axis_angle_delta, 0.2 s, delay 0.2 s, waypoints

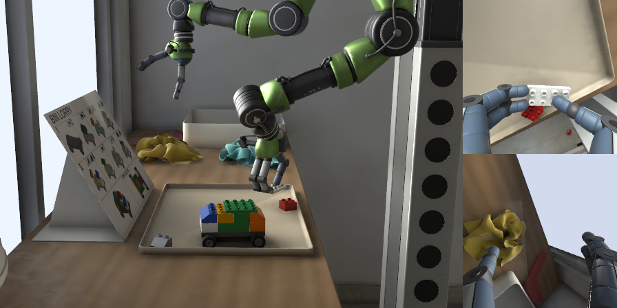R 623 -369 254, 58 -5 -81, 78 -25 57, 126, tips 0 -75 146, 12 74 147, -12 74 147. L 284 145 43, -6 -9 -99, -55 -83 10, 32, tips 0 26 129, 12 -24 131, -12 -23 131. Base. Camera 360 1599 453, 2 -98 -22, -100 -2 1

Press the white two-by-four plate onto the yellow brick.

right position: 0.1 0.1 0.0; rotation: 0.11 0.08 0.99 0.6; index: 0.0 0.0 0.0; middle: 0.0 0.0 0.0
left position: 2.6 5.8 1.7; rotation: 0.06 0.00 1.00 8.5; gripper: 1.8; thumb: 0.0 -0.8 -0.3; index: 0.0 0.6 -0.2; middle: 0.0 0.6 -0.2
base: 0.1 0.0 0.0
